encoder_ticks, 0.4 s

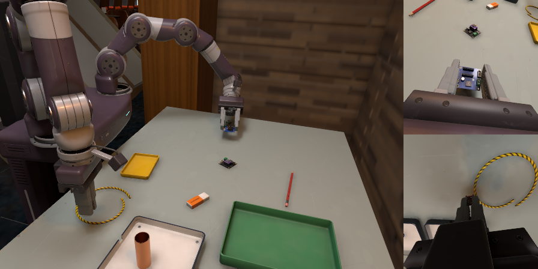R joints 47 2 25 136 -2 17 131, 211 -354 60, 0 -1 -100, -6 100 -1, 8. L joints 17 41 41 58 -122 -77 -141, 507 136 55, 1 -86 -51, -100 -1 0, 41. Torso joints 623. Base. Camera 498 -794 484, -9 89 -45, 99 12 4
2585,2070,2328,3595,2026,2242,3540,8,2247,2510,2517,2713,660,1175,443,41,623,0,0,2048

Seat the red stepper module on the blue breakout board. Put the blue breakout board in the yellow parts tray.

2413,1995,2289,3643,2046,2312,3418,0,2137,2476,2501,2728,573,1083,425,1,623,0,0,2048
